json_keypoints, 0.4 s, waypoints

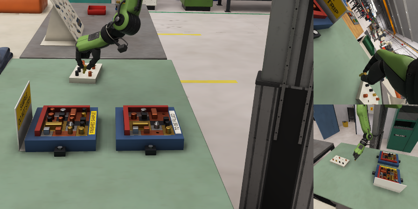R 74 -687 100, -32 -32 -89, 38 -91 18, 1, tips 15 34 124, 16 56 126, 7 45 63, -10 43 55. Base. Camera 1334 -66 558, -88 -26 -39, -29 96 4
{"arm": {"points": [112.7, -649.2, 206.9, 69.8, -677.4, 97.9, 78.0, -696.7, 101.7], "thumb": [15.4, 34.1, 124.1], "index": [16.0, 56.2, 125.5], "middle": [6.7, 44.6, 62.8], "ring": [-9.9, 42.8, 55.4]}, "base": [0.0, 0.0, 0.000]}

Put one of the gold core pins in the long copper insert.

{"arm": {"points": [121.3, -643.2, 208.7, 79.9, -672.3, 99.4, 87.7, -690.4, 103.1], "thumb": [17.2, 48.8, 119.2], "index": [18.9, 42.0, 120.0], "ring": [-9.9, 42.4, 55.6]}}
